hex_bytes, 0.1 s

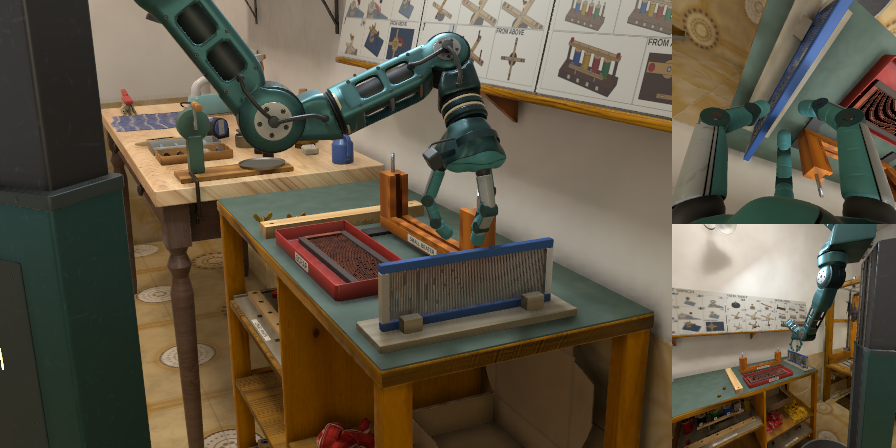R 178 339 1067, 0 100 0, -34 0 94, 40, tips 0 -28 152, 24 14 152, -24 14 152. Base. Camera 481, -1 29 96, 100 3 0

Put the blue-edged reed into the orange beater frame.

8027F1868800800800C5B8008338007CB7EC80582F7E5806800800800
